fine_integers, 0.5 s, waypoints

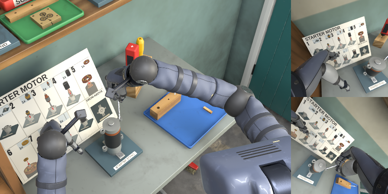R 619 -6 274, 3 -5 -100, 97 24 2, 2, tips 15 38 125, 24 55 125, 7 54 125, -10 40 63, -21 40 57. L 595 182 208, 9 -38 -92, -97 -24 0, 96, tips 15 12 123, 21 -106 124, 4 -106 125, -13 -107 122, -28 -104 102. Base. Camera -82 304 1145, 57 -33 -75, -49 -87 1
61876,-552,27419,19079,24312,-294,158,1502,3792,12454,2360,5515,12516,668,5384,12538,-969,4011,6305,-2128,3956,5679,59550,18205,20782,22491,-17631,4602,9600,1507,1200,12308,2108,-10566,12423,400,-10621,12530,-1252,-10688,12155,-2814,-10439,10221,0,0,0

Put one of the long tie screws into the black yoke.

61931,-623,23365,19126,24390,-316,0,1513,4032,12387,2391,5346,12491,656,5321,12517,-976,4024,6294,-2064,3951,5748,59541,18189,20755,22492,-17632,4600,9600,1508,1197,12309,2108,-10566,12423,400,-10620,12530,-1252,-10688,12155,-2814,-10438,10221,0,-1,0
